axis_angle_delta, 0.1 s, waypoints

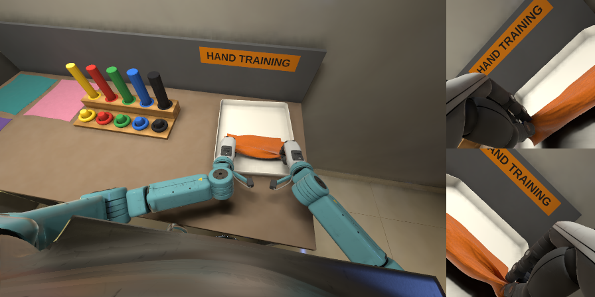R 487 -165 851, 49 4 -87, 87 7 49, 2, tips 13 32 124, 21 45 124, 4 53 124. L 473 40 851, 49 4 -87, -87 -6 -49, 0, tips 19 -46 123, 21 -59 126, 5 -46 123. Base. Head 9 57. Camera 117 10 1412, 53 8 -84, 15 -99 0

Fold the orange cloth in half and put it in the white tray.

right position: -1.9 -0.2 -1.5; rotation: 0.09 1.00 -0.04 1.0; gripper: 0.0; thumb: 0.3 0.7 -0.2; index: 0.0 -0.3 -0.2; middle: 0.0 0.0 0.0
left position: -1.9 -0.1 -1.5; rotation: -0.31 -0.95 -0.01 0.6; thumb: -0.3 -0.5 -0.2; index: 0.0 1.1 -0.4; middle: 0.0 -0.1 0.1
base: 0.0 0.0 0.0
head: -0.2 0.0
